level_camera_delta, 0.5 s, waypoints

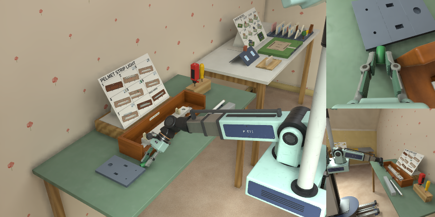R -140 1082 1351, -62 69 -36, -60 -12 79, 20. Base. Camera 1107, -3 50 86, 100 5 0

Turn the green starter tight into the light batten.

R520390527471528481480 B500500500
